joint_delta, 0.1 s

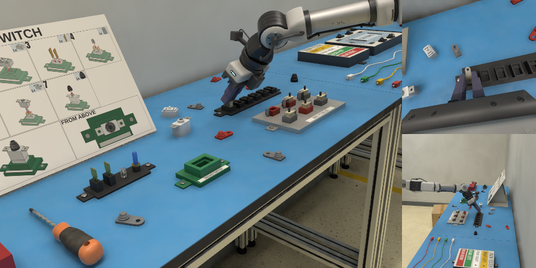R joints 65 98 -102 78 -106 52 46, 901 -322 41, 55 -23 -80, -40 -92 0, 14. Torso joints 556. Base. Camera 599 644 379, 34 -85 -40, -94 -35 -6

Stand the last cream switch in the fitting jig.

R518510522507541499427486
